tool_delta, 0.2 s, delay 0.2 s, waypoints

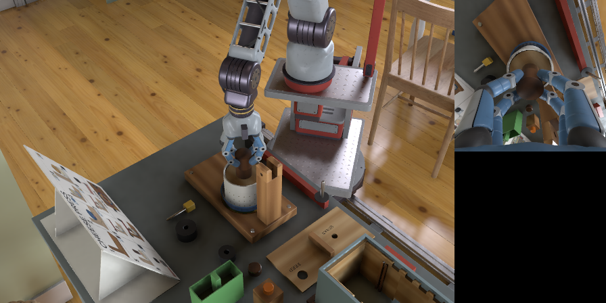R -8 906 951, 0 100 0, 99 0 12, 20, tips 20 -18 145, 18 19 145, -18 19 145, -18 -19 145. Base. Camera 1087, -4 68 73, 100 5 0

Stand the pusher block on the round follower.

R500500500500501500503t499498500i500501500m500501500r500499500 B500500500
